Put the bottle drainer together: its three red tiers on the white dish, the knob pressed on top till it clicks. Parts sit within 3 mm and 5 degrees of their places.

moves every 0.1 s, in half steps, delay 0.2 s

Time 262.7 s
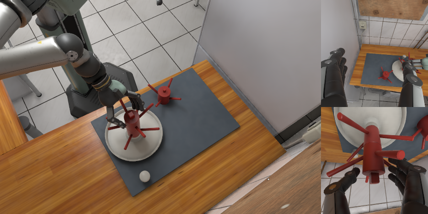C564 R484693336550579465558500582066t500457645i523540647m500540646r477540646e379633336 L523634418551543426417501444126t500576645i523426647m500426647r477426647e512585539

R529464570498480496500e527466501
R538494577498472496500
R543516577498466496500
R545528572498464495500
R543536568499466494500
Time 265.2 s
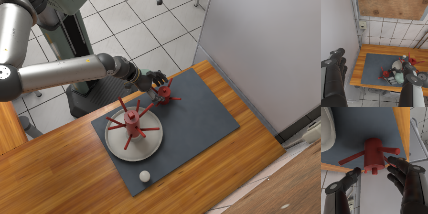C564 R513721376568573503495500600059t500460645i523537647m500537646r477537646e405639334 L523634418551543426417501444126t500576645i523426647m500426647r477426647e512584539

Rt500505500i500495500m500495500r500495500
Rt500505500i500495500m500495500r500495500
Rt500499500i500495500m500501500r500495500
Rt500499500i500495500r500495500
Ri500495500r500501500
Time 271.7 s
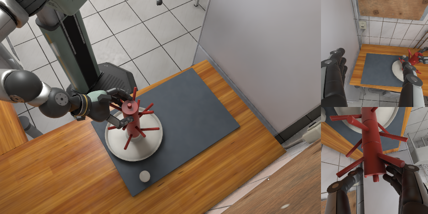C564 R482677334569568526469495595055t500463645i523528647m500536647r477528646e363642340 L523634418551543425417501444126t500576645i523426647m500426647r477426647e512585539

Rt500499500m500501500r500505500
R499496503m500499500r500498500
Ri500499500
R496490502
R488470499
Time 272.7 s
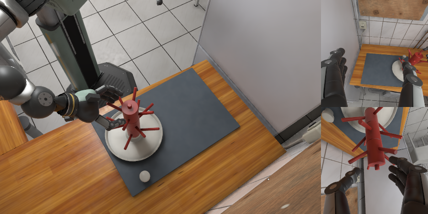C564 R475668328569568526469495595065t500458645i523541646m500541646r477541646e361642341 L523634418551543425417501444126t500576645i523426647m500426647r477426647e512585539

R490556417504496500500t500505500i500495500m500495500r500495500
R507566422i500495500m500495500
R517570429500500500500t500505500i500495500m500495500r500495500
R524574435498504501500t500501500i500499500m500499500r500499500e550482484
R531576442496508502500t500506499i500497500m500497500r500497500e547482488
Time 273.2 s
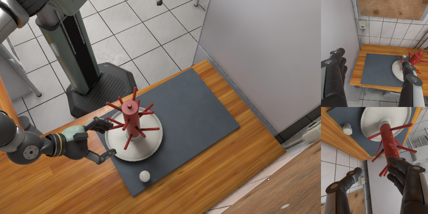C564 R471682304569566531466491594057t500462645i523536646m500536646r477536646e369640338 L524634418551543426417501444126t500576645i523426647m500426647r477426647e512585539

R536578449493512503500t500502500i500498500m500498500e543492490
R542580457489516505500t500503500r500499500e540508491
R548580470489518505500t500500501i500499500m500499500
R549580483489516505500t500502500i500499500m500499500r500499500
R542572492491512504500t500500501
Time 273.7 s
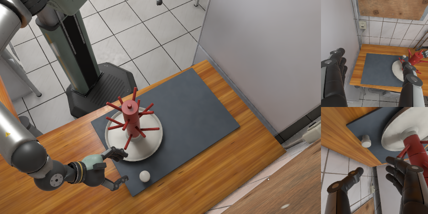C564 R480703291569570521475495597051t500465645i523534646m500534646r477534646e379638335 L523634418551543425417501444126t500576645i523426647m500426647r477426647e512585539

R529556502494508501500t500501500
R518536507t500499500
hold
R500500504
hold
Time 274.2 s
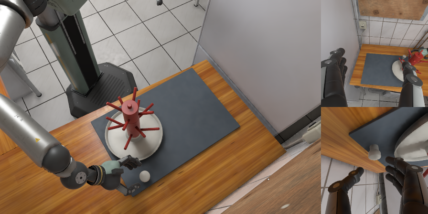C564 R489719289568572512482500598050t500465645i523533647m500533646r477533646e386642334 L523634418551543426417501444126t500576645i523426647m500426647r477426647e512585539

R500498504
hold
hold
R506508504t500501500
R518524505
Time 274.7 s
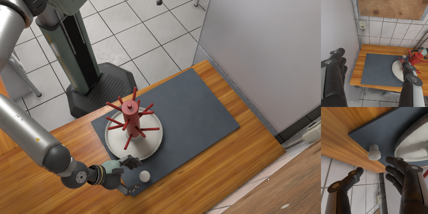C564 R489719289569572512482500598051t500465645i523533647m500533646r477533646e386643334 L523634418551543426417501444126t500576645i523426647m500426647r477426647e512585539

R525536507t500504500i500496500m500496500r500496500
R525542507t500505500i500495500m500495500
R516538506t500505500i500495500m500495500r500496500
R507528506t500505500i500495500m500495500r500496500
R502514504500502500500t500505500i500495500m500495500r500496500
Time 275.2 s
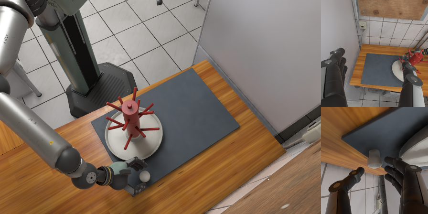C564 R495729290568572512482500598043t500468645i523529647m500529647r477530646e393646333 L524634418551543426417501444126t500576645i523426647m500426647r477426647e512585539

R499502503t500505500i500495500m500495500r500496500
R499498503t500505500i500495500m500495500r500496500
Rt500501500i500495500m500499500r500496500
Ri500495500m500500499r500496500
Ri500495500r500496500
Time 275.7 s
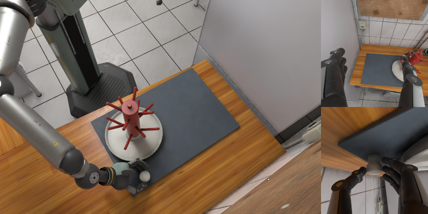C564 R495731290568572512483500599035t500473645i523523647m500526647r477525646e394647333 L523634418551543425417501444126t500576645i523426647m500426647r477426647e512585539

Ri500495500r500496501
Ri500495500m500500501r500496500
Ri500495500m500501500r500496500
Ri500495500r500495500
Ri500495500r500495500
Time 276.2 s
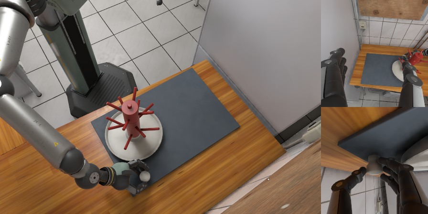C564 R495731290568572512483500599037t500473645i523516647m500527647r477520647e394647333 L523634418551543426417501444126t500576645i523426647m500426647r477426647e512585539

Ri500495500r500495500
Ri500494500r500495500
Ri500494499r500495500
Ri500493499r500495500
Ri500494499r500495500
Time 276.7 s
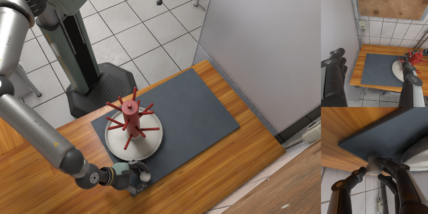C564 R495731290568572512483500599037t500472645i523511647m500527646r477513647e394647333 L523634418551543426417501444126t500576645i523426647m500426647r477426647e512585539

Rr500495500
Rr500494499
Rt500504499i500497499m500499500r500498499
Rt500515496i500493497m500494499r500493497
R499496503t500524491i500488494m500489497r500489494
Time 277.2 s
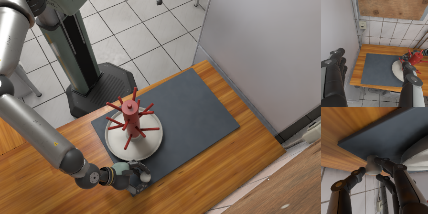C564 R495731290568572512483500599039t500471646i523507647m500527646r477509647e394647333 L523634418551543425417501444126t500576645i523426647m500426647r477426647e512585539

R499478503t500528488i500485492m500487496r500486493
R499454503t500525490i500483492m500489497
R500424504t500525490i500480490m500487496r500491496
R501402506t500524491i500479490m500485496r500495499
R499390507t500521492i500480490m500485496r500497499e489460505
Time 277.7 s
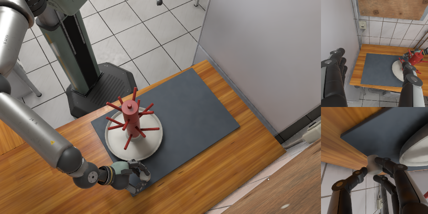C564 R495725290568572512483500599031t500476644i523509648m500525646r477500643e392646333 L523634418551543426417501444126t500576645i523426647m500426647r477426647e512585539

R499388507t500515495i500482492m500487497r500501501e493460503
R498390510502498499500t500517494i500481491m500486496e497466503
R499390512t500519493i500479490m500484496r500499500e499468503
R496388515503500501500t500521492m500483495r500498499e502466504
R495390519503500501500m500484495e504464505
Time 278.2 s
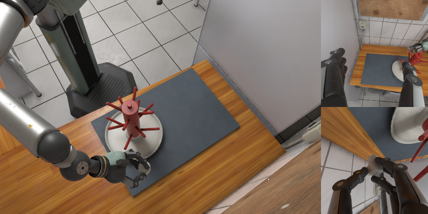C564 R495695291569572512483500598031t500477644i523509648m500526647r477497642e387636334 L523634418551543426417501444126t500576645i523426647m500426647r477426647e512585539

R494392527t500520492r500499499e502464505
R492394532t500521492i500479489
R490396542502500499500t500519493i500480490m500485495r500501500
R488404551t500521492i500479489m500484495r500501500
R483414566r500499500
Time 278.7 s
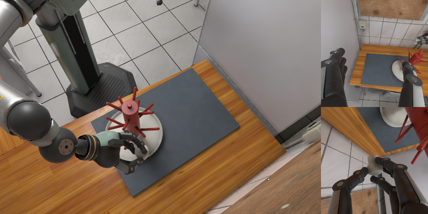C564 R493666297569571513483498599031t500477644i523509648m500526647r477495641e385627335 L523634418551543425417501444126t500576645i523426647m500426647r477426647e512585539

R479428581502498499500t500520492r500499500
R474452595t500515495i500482491m500487496r500502501
R473480602t500517495i500480491m500486496r500502501
R475510596t500519493i500479489m500484495r500501500
R478534584t500521492i500478489r500499499
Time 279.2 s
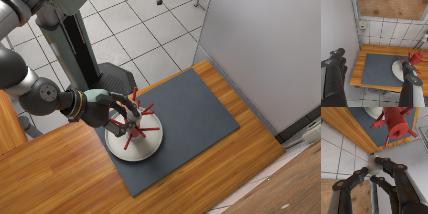C564 R487648321569571514483498598031t500477644i523509648m500526647r477496642e375628337 L523634418551543425417501444126t500576645i523426647m500426647r477426647e512585539

R485546561t500519493i500480490m500485495
R493544534
R496532515t500517494i500481490m500486496r500501501
R498512505502500499500t500514495i500482491m500488496r500503502
Rt500514496
